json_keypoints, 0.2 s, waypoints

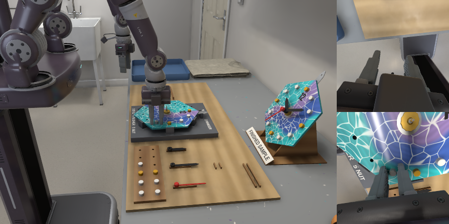R 431 -154 67, 0 1 -100, 100 -6 0, 22. L 315 252 130, 0 0 -100, -29 -96 0, 51. Base. Camera 379 -992 530, 10 88 -46, 99 -11 0
{"right": {"points": [431.0, -155.1, 187.1, 410.1, -152.8, 67.1, 451.8, -155.3, 67.0]}, "left": {"points": [315.4, 251.2, 249.7, 304.7, 217.8, 129.7, 325.3, 285.3, 129.8]}, "base": [0.0, 0.0, 0.000]}

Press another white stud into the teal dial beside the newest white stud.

{"right": {"points": [430.9, -154.5, 188.2, 407.2, -152.3, 68.3, 453.9, -155.2, 68.1]}, "left": {"points": [314.8, 251.2, 249.8, 304.3, 217.9, 129.7, 324.8, 285.4, 129.9]}, "base": [0.1, -0.2, 0.000]}
